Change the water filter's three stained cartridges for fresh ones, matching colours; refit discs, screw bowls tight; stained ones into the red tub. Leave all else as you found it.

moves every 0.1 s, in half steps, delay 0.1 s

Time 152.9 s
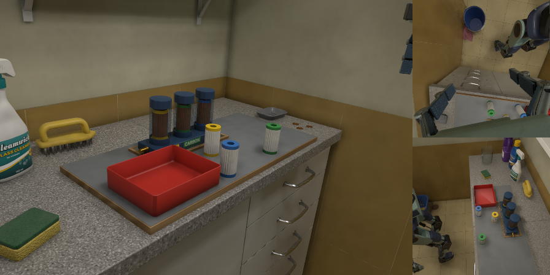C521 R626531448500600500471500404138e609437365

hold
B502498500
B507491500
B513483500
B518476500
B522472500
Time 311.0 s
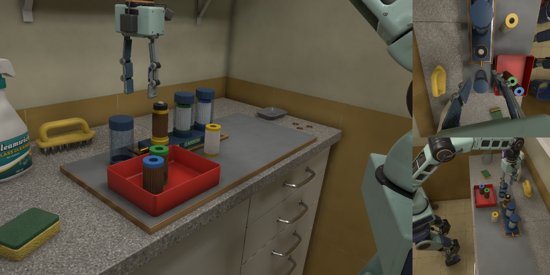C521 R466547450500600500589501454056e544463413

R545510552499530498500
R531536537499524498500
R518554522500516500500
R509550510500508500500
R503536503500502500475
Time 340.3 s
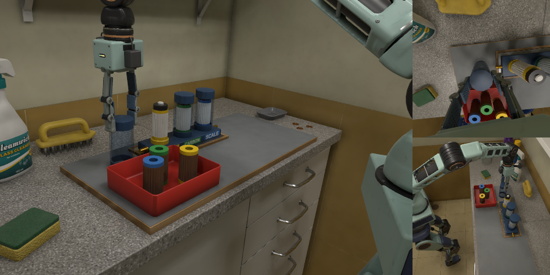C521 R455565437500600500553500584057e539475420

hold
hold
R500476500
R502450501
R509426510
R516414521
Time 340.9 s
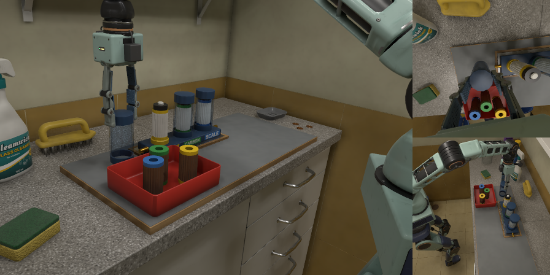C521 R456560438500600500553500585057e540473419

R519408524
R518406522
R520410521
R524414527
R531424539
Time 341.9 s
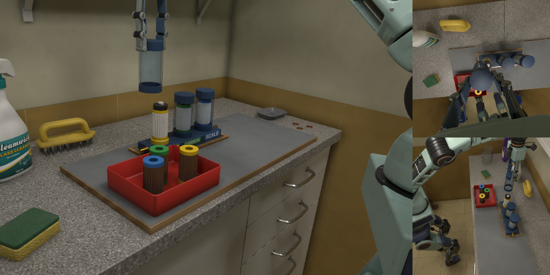C521 R471521456500600500553500585057e550464418

R516574521
R504590505e514512521
R500594500
R499590498
R502574499
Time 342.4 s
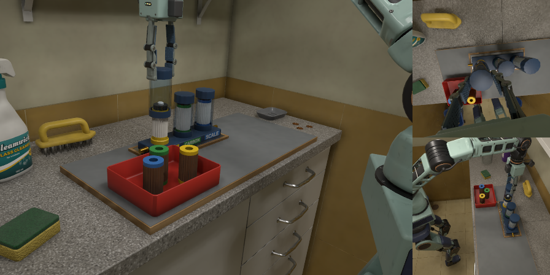C521 R475541461500600500553500585057e555466424

R502556499
R500534500
R500520500
R500512500
R500510500
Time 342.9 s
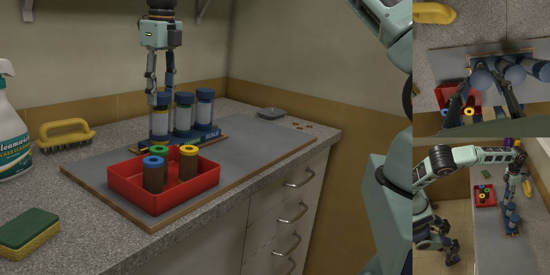C521 R475555461500600500553500585057e555468426

hold
hold
R499502502500518500500
R501502502500538500500
R501502502500558500500
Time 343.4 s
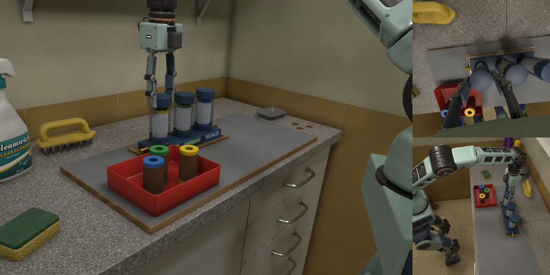C521 R475556461500600500557500582057e554468426

R501504502500574500500
R501504502502590499500
R503504503502604499500
R503504503502610499500
R503504503502610499500
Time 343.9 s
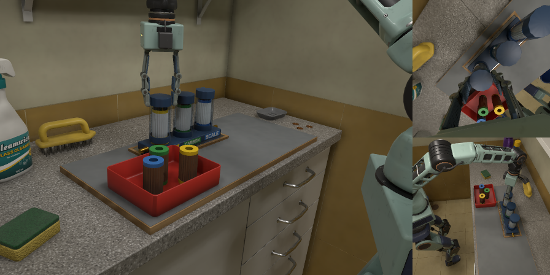C521 R475556461500600500595500532057e552466422

R504504501502610499500
R504504501502610499500
R506504500502608499500
R506504500502610499500
R506504498504610499500e491492482
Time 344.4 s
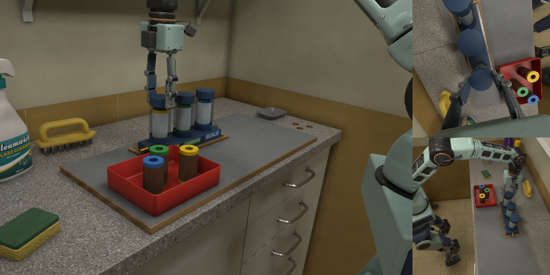C521 R475557461500600499575500434057e548464417

R506504498503610497500
R506502498501610498500
R505502496502610499500
R505502496502610499500
R505502495501612498500
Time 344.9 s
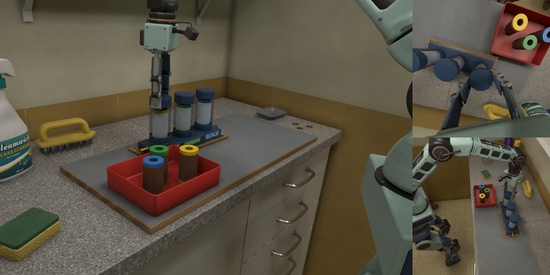C521 R475557461499600499482499402057e545462412

R503502495501608498500
R503502495499608498500
R501502496499610498500
R500502494499612498500
R500502494499610498500
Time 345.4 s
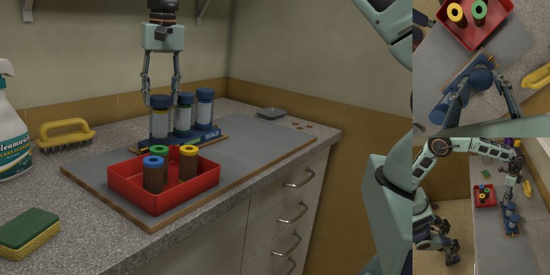C521 R475557461499600500403499476057e541462406

R498502494499608498500
R499502496499608498500
R497502497500610500500
R497502497500608500500
R497502497500610500500
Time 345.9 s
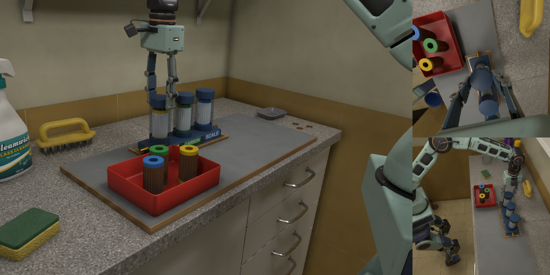C521 R475557461500600500430500572057e536463401

R498502499500608500500
R498502499500608500500
R498502499500610500500
R498502501500606500500
R498502501502590499500
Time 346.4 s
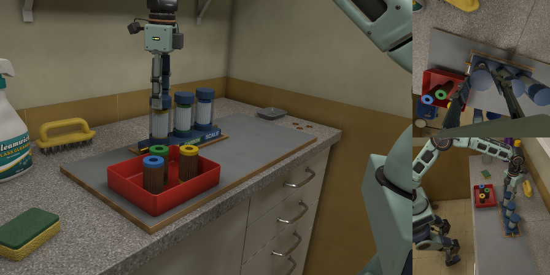C521 R475558461500600500527500596057e531465396

R498502501502570499500
R498502501502540499500
hold
hold
R498502501502500499513
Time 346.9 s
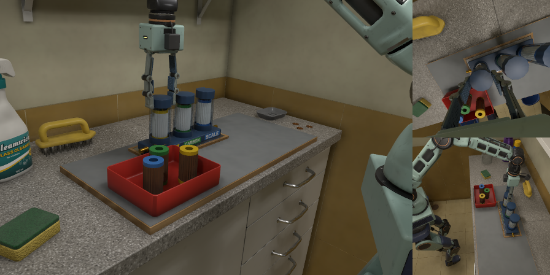C521 R475558461500600500572500569057e528467394

hold
R498502501500498500500
hold
R502498501500494500500
R502496499500472500500
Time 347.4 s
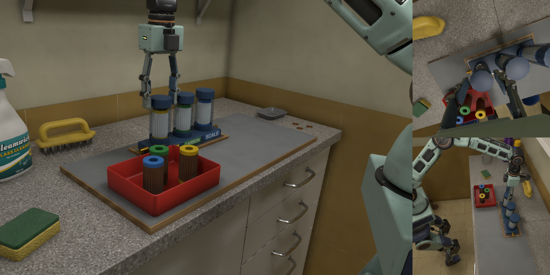C521 R475558461500600500572500570070e528467394

R501492498500444500500
R502494499500418500500
R502498499500400500500
R500500500500392500500
R500500500500390500500e521490523
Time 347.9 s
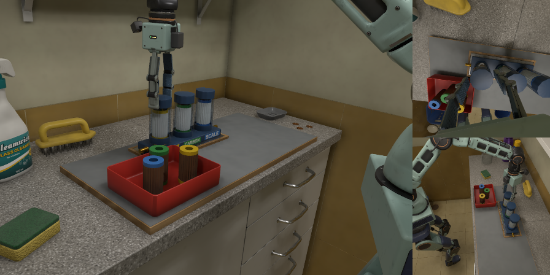C521 R475557460500600500530500595070e531465396

R500500500500388500500
R501500502500390500500
R500500500499390498500
R500500500498390499500
R500500500498390501500
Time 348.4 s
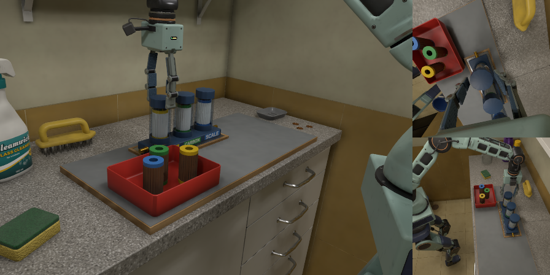C521 R475557461500600501425500566070e536463401

R500500500498390501500
R500500500500392500500
R500502500500392500500
R502500499499390498500
R502500499498390499500
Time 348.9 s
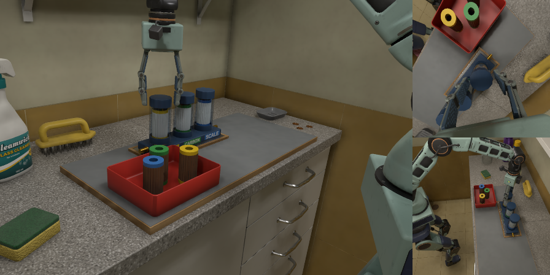C521 R475557461500600500405500468070e541462407

R500500500498392501500
R500500500500390500500
R500500500500390500500
R500500500498390499500
R500502500498390499500
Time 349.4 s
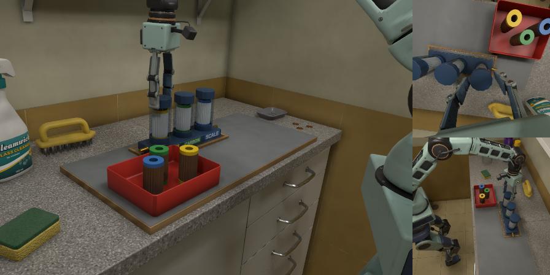C521 R476557461500600500481500402070e545462411

R500502500500390500500
R500500500500392500500
R500498500498392501500
R500500500498388501500e518508526
R500500500500390500500
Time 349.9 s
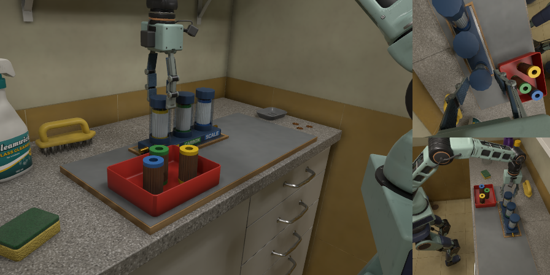C521 R476557461500600500576500434070e548464417

R500500500500390500500
R500500500499390498500
R500500500498390499500
R500502500498394501500
R501502502500406500500
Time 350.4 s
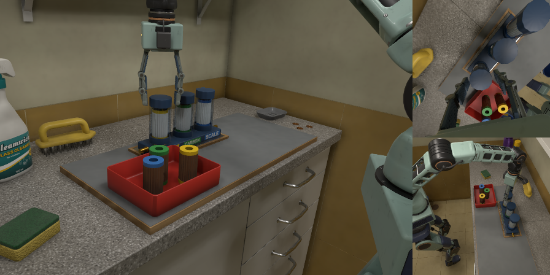C521 R475556461500600500595500533070e552466423

R500498500500422500500
R499500498498446501500
R500502500498468501500
R500500500500482500500
R500498500500492500477
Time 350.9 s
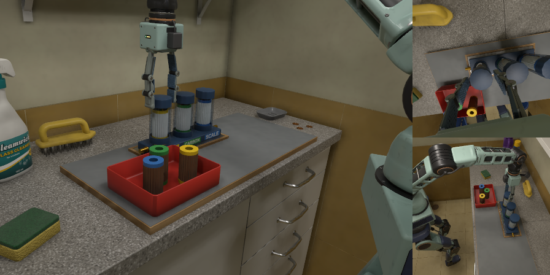C521 R476557461500600500556500583070e554468426

hold
R500500500500500500500
hold
hold
hold
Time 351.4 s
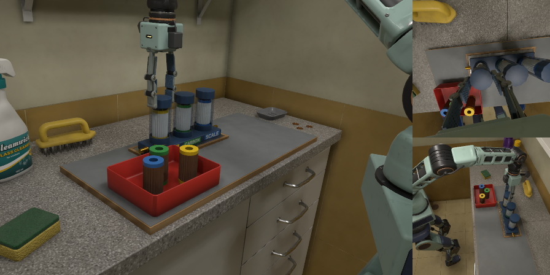C521 R476556461500600500553500585057e555468426

hold
hold
R500502500500526500500
R500502500502558499500
R500502500502584499500
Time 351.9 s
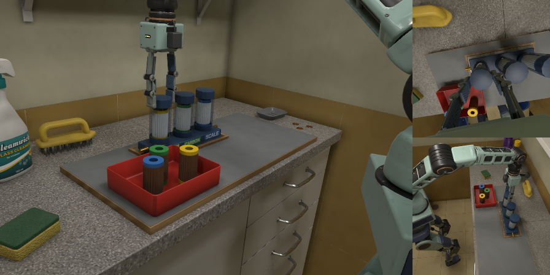C521 R476556461500600500564500577057e554468426

R500502500502602499500
R500502500502610499500e489492484
R501502502502610499500
R502502501502612499500
R502502501502610499500
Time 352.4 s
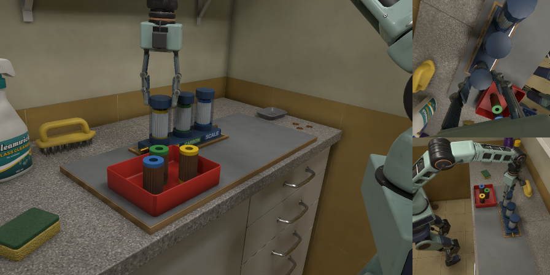C521 R475556461499600500599501489057e551465421

R502502501502610499500
R502502501502612499500
R504502501502610499500
R504502501502612499500
R504502501502612499500
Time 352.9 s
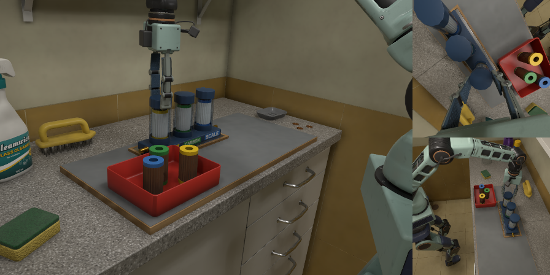C521 R475557461499600500540500408057e547463416

R504502499502612499500
R504502499501612498500
R504502499501610498500
R505502496501610498500
R503502497501612498500
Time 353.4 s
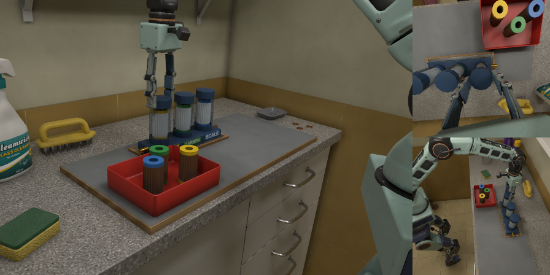C521 R475557461499600499449499414057e543463410

R503502497501612498500
R503502495501610498500
R503502495501610498500
R501502496501610498500
R501502496499610498500e486502485
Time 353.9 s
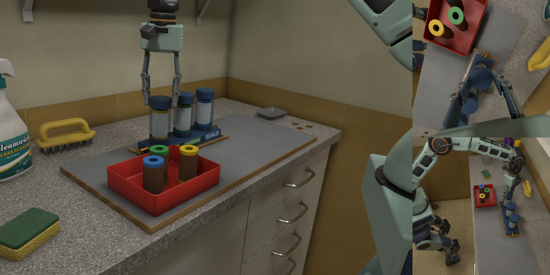C521 R475557461499600500401499514057e539462405

R501502496499610498500
R499502496499610498500
R499502496500608500500
R499502496500600500500
R497502497500588500500
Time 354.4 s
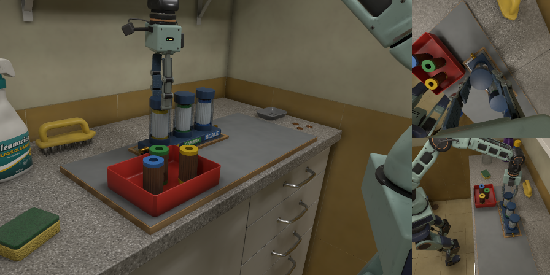C521 R476557461500600500462500592057e535463400

R497502497500574500500
R497502497500562500500
R498502499500550500500
R498502499500538500500
R498502499500528500500
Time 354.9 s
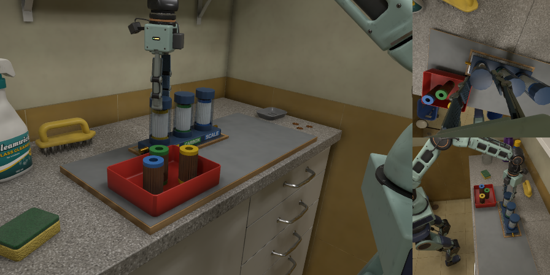C521 R476558461500600500521500598057e531464397

R498502499500522500500
R498502499500514500500
R498502499500508500500
R498502499500506500500
R498502499500506500500
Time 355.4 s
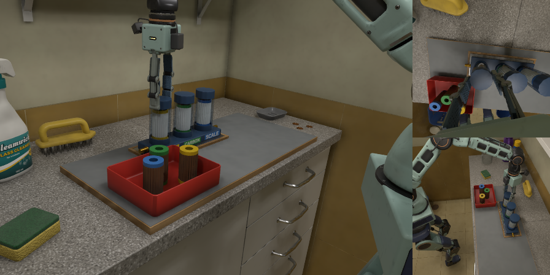C521 R476558461500600500533500594057e531465396

R499502498500506500500
R499502498500508500500
hold
R499502498500506500500
R499502498500506500500
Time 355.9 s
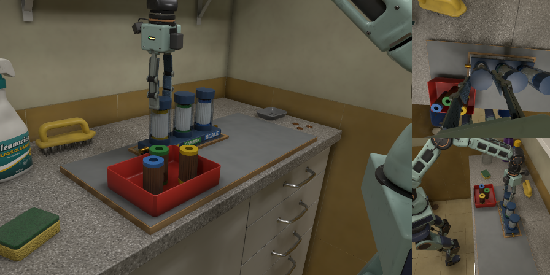C521 R475558461500600500536500593057e530465396

R499502498500506500500
R499502498500506500500
R499502498500506500500
R499502498500508500500
R499502498500510500500
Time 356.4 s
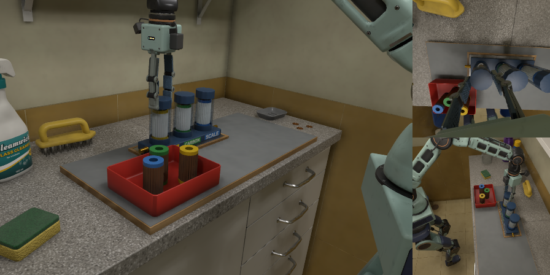C521 R476558461500600500540500592057e530465396

hold
hold
R499502498500508500500
R499502498500512500500
R501502498500514500500
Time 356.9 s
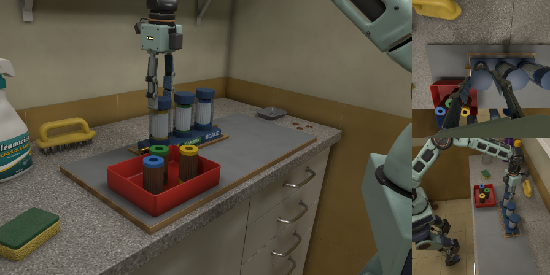C521 R475558461500600500544500590056e530465395

R500500500500500500500
R500500500500496500500
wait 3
R501500498500498500516
R501496498
R500476500498498501500
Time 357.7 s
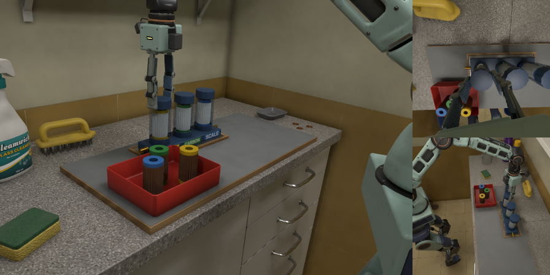C521 R475558461500600500546500589057e530465395

R502454501498494501540
R512434497500470500540
R523428487500444500540
R540440481500428500540
R553462475499418498535
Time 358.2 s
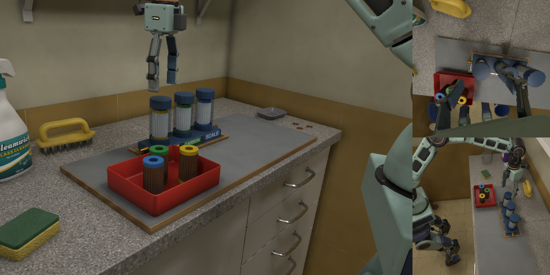C521 R478545459500600500524500597103e535460394

R555474473499414498500
R553480473498414499500
R553484475498414499500
R551484476498412501500
R551484474498412501500
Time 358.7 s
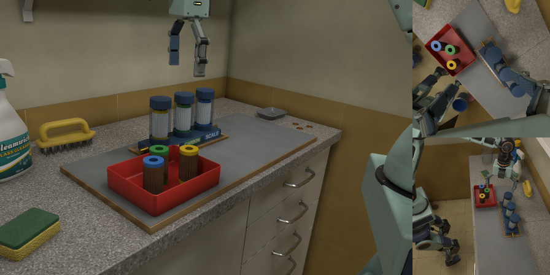C521 R492537453500600500447500585138e550447389

R553484475499414498500
R553484475499414498500
R555482473499414498500
R560480471499418498500
R564480468498420499500
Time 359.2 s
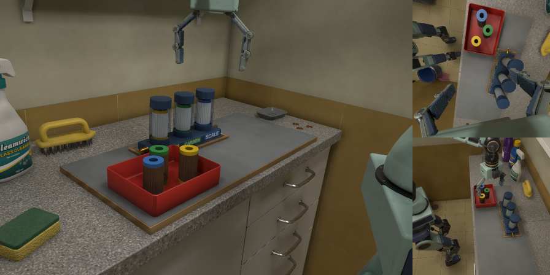C521 R505533446500600501403499526138e566439384

R555482473498438499500
R540486481499460498500
R522494490499480498500
hold
hold
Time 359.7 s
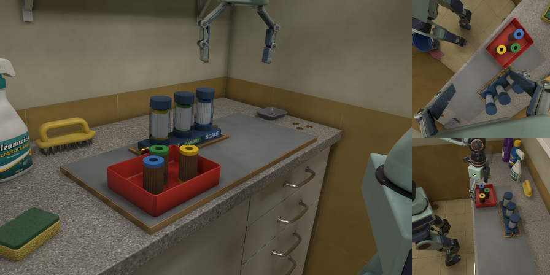C521 R519528439500600501405500469138e578435377

R498500501
hold
hold
hold
hold
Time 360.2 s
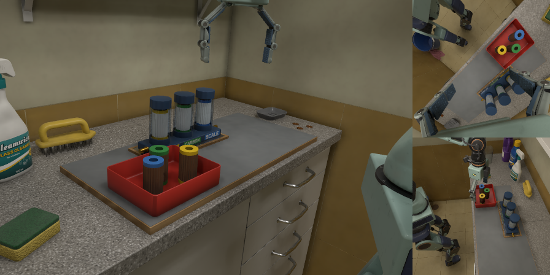C521 R520528439500600500405500468138e578435377

hold
hold
hold
hold
hold
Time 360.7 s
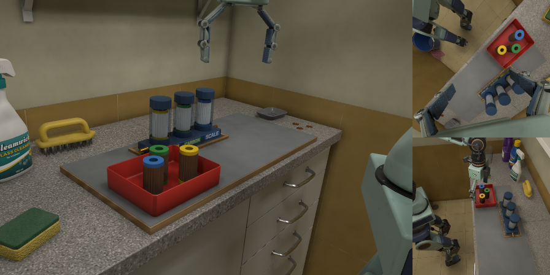C521 R520528439500600500405501468138e578435377

done
